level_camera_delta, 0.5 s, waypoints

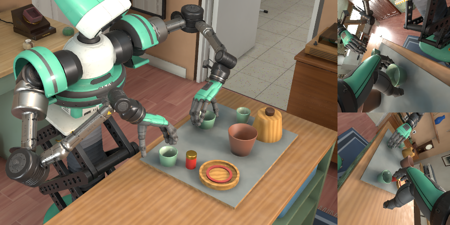R -14 891 1155, 19 96 -20, 74 -1 67, 85, tips 15 -3 125, 21 97 125, 4 97 126, -12 98 122, -27 94 107. L 161 957 1416, 16 95 -25, 84 0 54, 82, tips 15 1 124, 21 -95 125, 4 -96 125, -12 -96 122, -28 -96 106. Base. Camera 1877, 2 55 83, 100 -3 0

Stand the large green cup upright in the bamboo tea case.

R500500500500500500501t500500500i500499501m500500500l499504498 L500500500500500500478t500488500i500512500m500511500r500510500l501505502 B500500500
